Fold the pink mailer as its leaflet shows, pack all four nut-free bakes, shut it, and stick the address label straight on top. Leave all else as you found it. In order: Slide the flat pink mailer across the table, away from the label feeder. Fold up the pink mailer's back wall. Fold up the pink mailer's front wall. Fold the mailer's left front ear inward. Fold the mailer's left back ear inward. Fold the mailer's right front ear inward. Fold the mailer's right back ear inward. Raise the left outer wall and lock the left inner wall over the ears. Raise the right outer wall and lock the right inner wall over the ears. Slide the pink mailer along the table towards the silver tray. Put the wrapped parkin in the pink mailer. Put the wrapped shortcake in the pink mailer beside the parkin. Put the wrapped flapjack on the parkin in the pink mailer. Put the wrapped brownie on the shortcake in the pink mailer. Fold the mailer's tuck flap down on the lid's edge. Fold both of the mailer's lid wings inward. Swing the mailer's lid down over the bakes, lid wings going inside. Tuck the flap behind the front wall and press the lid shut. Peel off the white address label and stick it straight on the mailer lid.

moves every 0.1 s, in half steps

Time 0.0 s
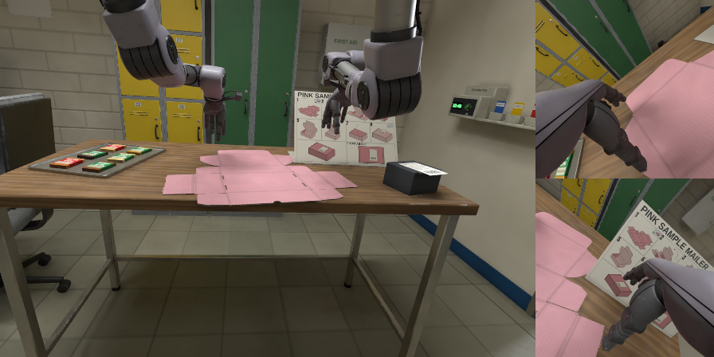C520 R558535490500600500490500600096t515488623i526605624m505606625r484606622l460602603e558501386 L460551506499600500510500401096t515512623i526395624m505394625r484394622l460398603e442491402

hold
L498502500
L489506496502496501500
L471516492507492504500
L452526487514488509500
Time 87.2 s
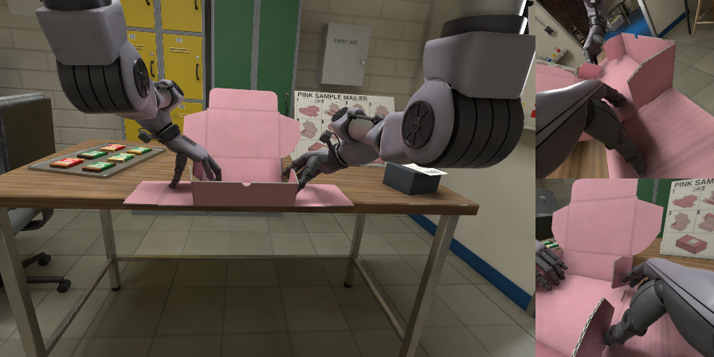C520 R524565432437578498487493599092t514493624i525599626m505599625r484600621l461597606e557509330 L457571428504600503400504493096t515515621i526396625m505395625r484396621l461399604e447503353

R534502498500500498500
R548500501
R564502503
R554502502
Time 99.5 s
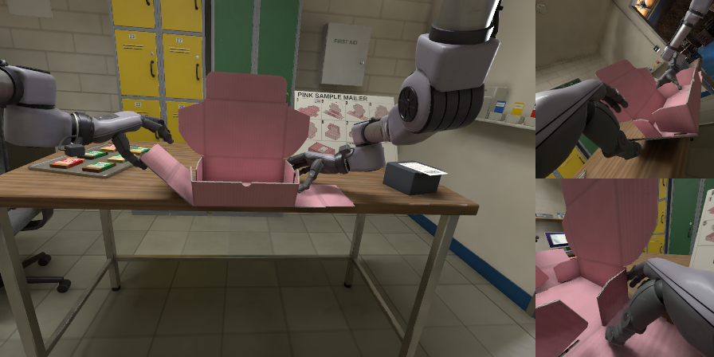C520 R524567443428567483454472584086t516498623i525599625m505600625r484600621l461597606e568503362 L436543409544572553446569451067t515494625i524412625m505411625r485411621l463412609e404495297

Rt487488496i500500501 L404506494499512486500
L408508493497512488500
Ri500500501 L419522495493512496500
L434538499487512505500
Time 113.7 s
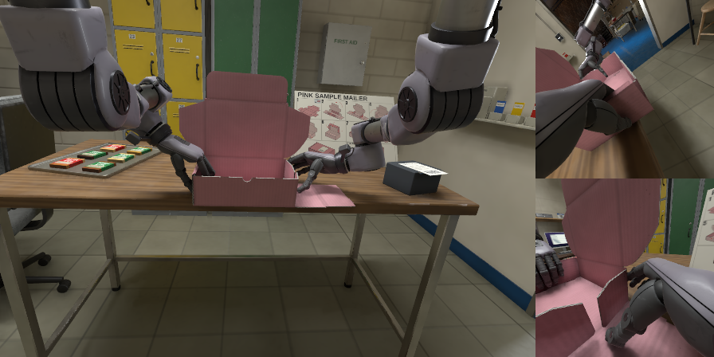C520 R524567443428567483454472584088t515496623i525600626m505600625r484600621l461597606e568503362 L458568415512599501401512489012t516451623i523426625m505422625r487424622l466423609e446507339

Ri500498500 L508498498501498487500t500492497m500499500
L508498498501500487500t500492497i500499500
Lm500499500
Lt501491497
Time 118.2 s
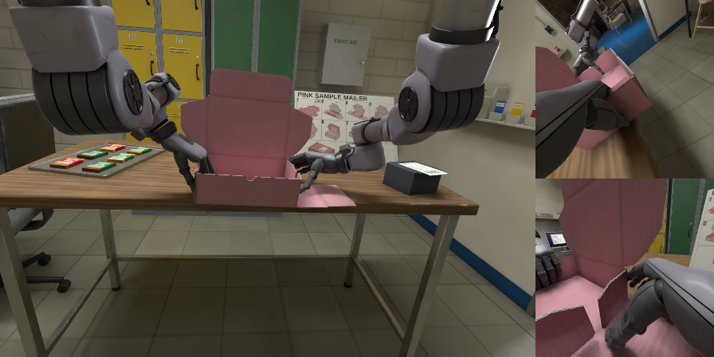C520 R524567443428567483454472584089t515496623i525599625m505600625r484600621l461597606e568503362 L459567414503600501401503489004t514448623i523430625m505429624r487428621l466426609e451507337

Lr500502500l499503500
Lr500503499l499502501
Lt507467480i499513496m500503499r500502500l499502501
L501500498498498492500t506475487i499509498m500501500r500499500l499502500
L502500500499498488500t505481491i500505499m500499500l498501500
L502500501499498486500t505484493i500503499m500498500l498501500
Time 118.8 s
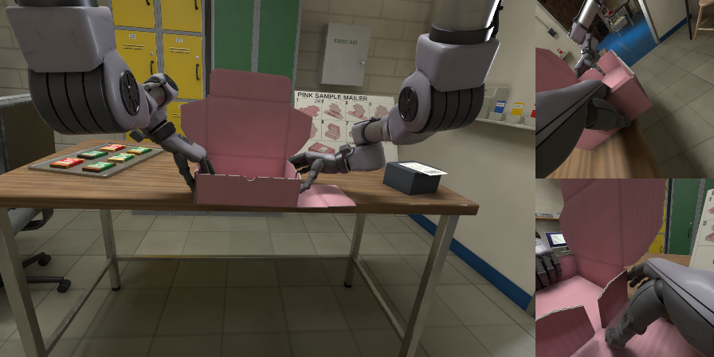C520 R524567443428567483454472584089t515496623i525599625m505600625r484600621l461597606e568503362 L459567414506600501401506489006t515450624i523430625m505429624r487428621l466425609e450508338

L502500501501498485500t504487495m500497501l498501500
L500502502501496485500t503488495i500501500m500497501l498501500
L500502502501496485500t502488495i500499500m500497501l498501500
L501500504501498485500t502488495i500498500l498501500
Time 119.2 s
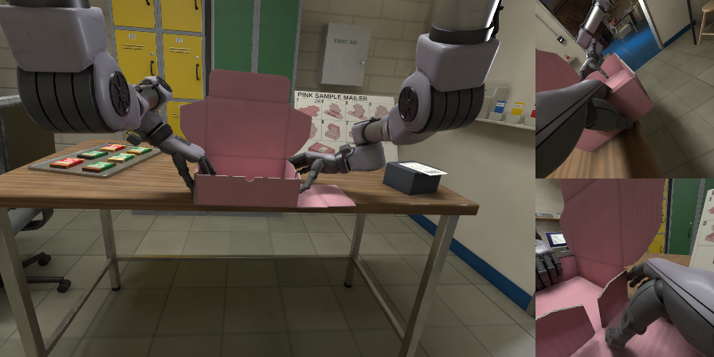C520 R524567443428567483454472584088t515496623i525599625m505600625r484600621l461597606e568503362 L460567415514599502401514490011t516453625i523430624m505425625r487428621l466424609e446508338

L499500504501498485500t501488496l498501500
Lt501488496l498501500
Li500499501m500499500l498501501
Lt500488495l500502501
Lt500488496
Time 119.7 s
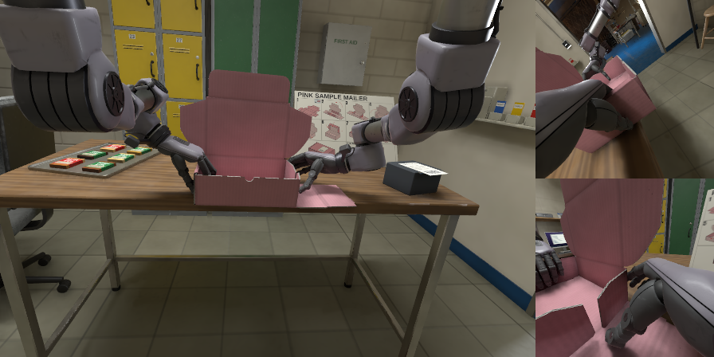C520 R524567443428567483454472584088t515496623i525599625m505600625r484600621l461597606e568503362 L460567415517598502402518490015t516455625i523427625m505424625r487428621l466423609e444507339

L500500498l500501500
L500504498l500501500
L500510498
L500514498
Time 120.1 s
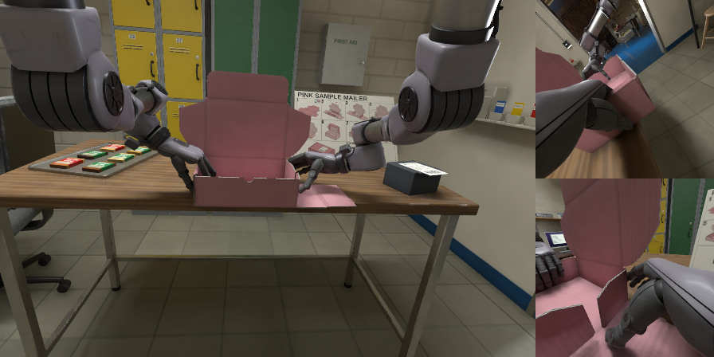C520 R524567443428567483454472584089t515496623i525599625m505600625r484600621l461597606e568503362 L460569415518598502402518489015t516455625i523427625m505424625r487428621l466423609e444507339

L500516498t500488496
L500516498
L501518498
hold
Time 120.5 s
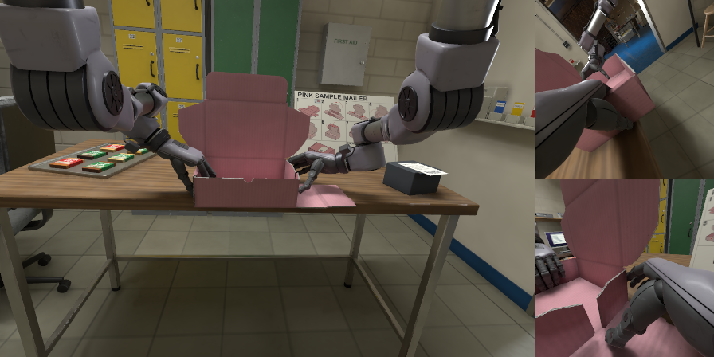C520 R524567443428567483453472584089t515496623i525599625m505600625r484600621l461597606e568503362 L460570416518598503402518490014t516454625i523427625m505424625r487428621l465422609e444507339

hold
hold
R500502492500500500500 L501516496
R501504487 L501520496
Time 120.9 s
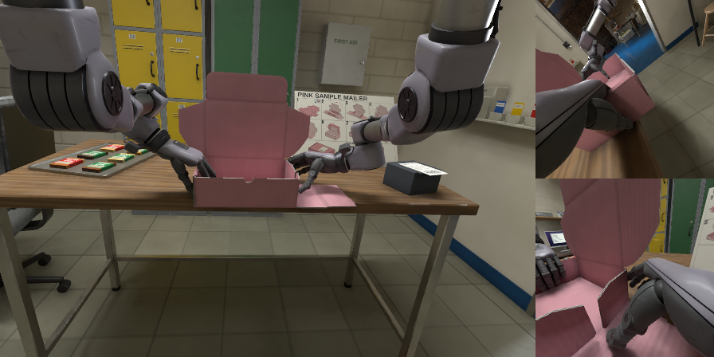C520 R524566443428567481453474584090t511494622i525599625m505600625r484600621l461597606e568503362 L459570416518598504402518490014t516454625i523427625m505424625r487428621l465421609e444507339

R504502491t490490497
R511500495502500500500t494492497 L503520495
R520496499t495491497
R532494505500502500500t497493498 L501520496
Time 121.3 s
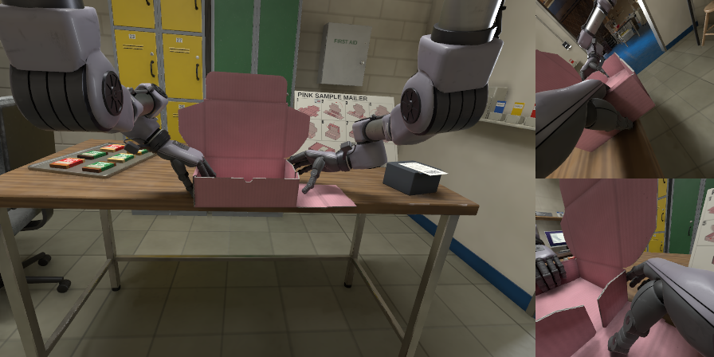C520 R526565443429568482453474584096t508488621i525599625m505600625r484600621l461597606e569504361 L459570416518598505402518490014t516454625i523427625m505424625r487428621l465421609e444507339

R547492507t499496499 L503522495
R559488506500502500500t501499500
R568482502t503500500
R569480498t504501501
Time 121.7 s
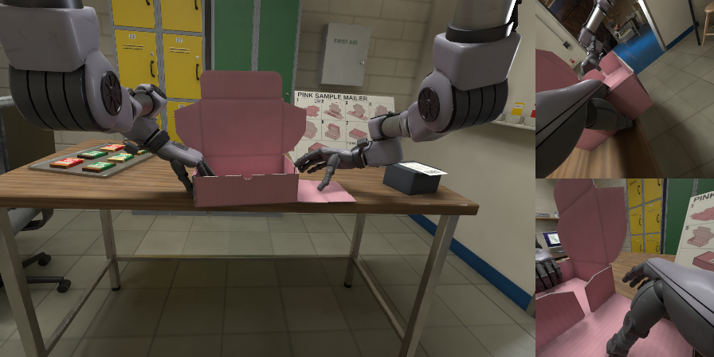C520 R538562444428567482454474585096t510486621i525599625m505600625r484600621l461597606e576502362 L459571416518598504402518490011t516452624i523427625m505424625r487428621l465422609e444507339

R549486497t504503502 L505520495
Rt504504502 L505520495
R504500499 L502522493
Rt502503501
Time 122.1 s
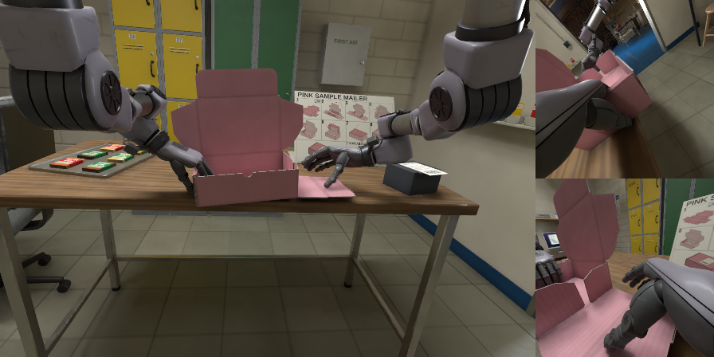C520 R542561444428567482454474585094t514491623i525599625m505600625r484600621l461597606e580501361 L459571416518598504402518490010t516450624i523427625m505424625r487428621l466423609e443507340

R504500493504502501500t501507501i500498500m500498500r500498500l499502499
R508494457525502500500t500510501i500495500m500495500r501494500l500500501
R515486414547500497500t500510501i499492500m500491500r501491500l501497502
R521484388559500496500t500508501i500495500m500495500r501494500l502493503 L506522492
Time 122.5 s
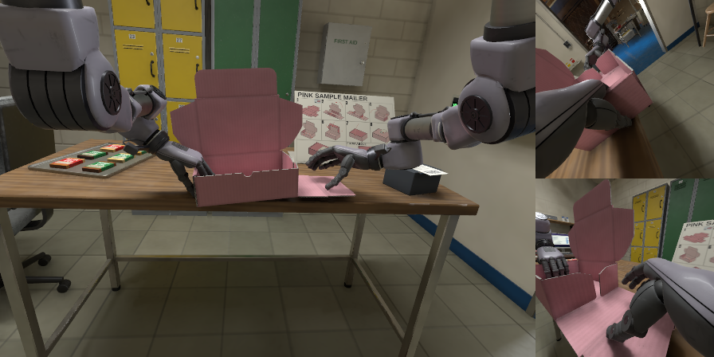C520 R543559434429571498454457578076t515501624i525592626m505593625r485593621l462596606e585502349 L459571416518598504402519489010t516450624i523426625m505424625r487428621l466423609e443507340

R522486392561500498500t500505500i500496500m500495500r501494500l502491503
R531502406561500498500t500505500m500499500l501494502
R541522422561500498500t500515500i499493500m500496500
R545542446559500498500t501525498i499487500m500493500
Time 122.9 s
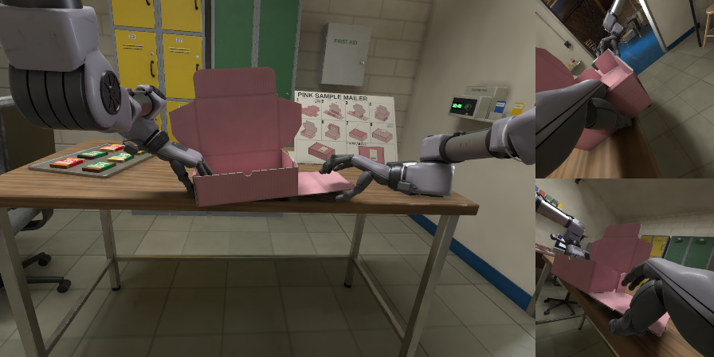C520 R549561417431567528453429553061t515513624i524587626m505589625r486588621l463589609e596499330 L459571416519598504402519489010t516449624i523426625m505424625r487428621l466423609e443507340

R539554472553500500500t500497500i500499500m500498500l500498501
R524552498541500499500l500499501
R510540516528500497500l500500501
R500520533514498499500i500503500
